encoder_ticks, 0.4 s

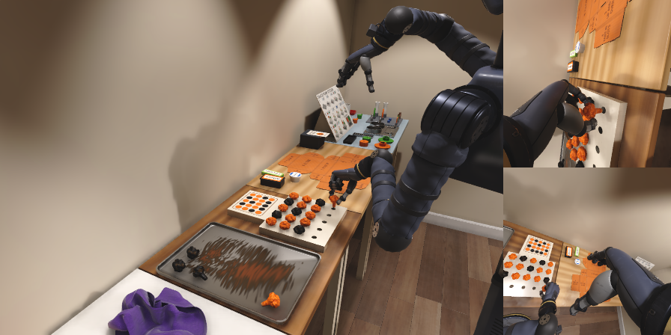R joints 120 15 -84 108 85 -96 93, 440 34 476, 0 0 -100, 100 0 0, 96, tips 15 -12 123, 21 106 124, 4 106 125, -13 107 122, -28 104 102. L joints 11 5 -49 107 -30 -90 17, 455 51 72, 15 48 -87, -95 30 0, 19, tips 15 -23 124, 16 -70 126, 7 -45 63, -11 -43 56, -22 -42 51. Torso joints 839. Base. Camera -187 1017 673, 69 -60 -40, -66 -75 1
3415,2216,1090,3278,3015,957,3103,96,15,-12,123,21,106,124,4,106,125,-13,107,122,-28,104,102,2176,2100,1486,3266,1705,1023,2243,19,15,-23,124,16,-70,126,7,-45,63,-11,-43,56,-22,-42,51,839,0,0,2048

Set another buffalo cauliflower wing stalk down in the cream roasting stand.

3415,2216,1090,3278,3015,957,3103,96,15,-12,123,21,106,124,4,106,125,-13,107,122,-28,104,102,2170,2104,1487,3259,1705,1037,2250,4,15,-31,122,16,-62,124,7,-45,63,-11,-43,55,-21,-41,52,839,0,0,2048
